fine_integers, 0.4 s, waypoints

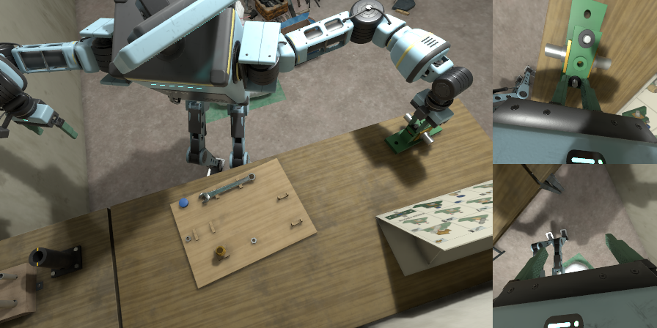R 353 -356 247, 0 0 -100, 0 -100 0, 110. L 109 774 103, 1 0 -100, 82 58 1, 25. Base. Camera 705 358 973, -40 -14 -91, -16 98 -8
35297,-35576,24725,-31405,27,-76,11000,10908,77356,10264,14427,27861,59,2489,0,0,0

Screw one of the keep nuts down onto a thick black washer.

35301,-35557,24734,-31408,27,-76,11000,10920,77355,10666,14422,27861,58,3762,0,19,3
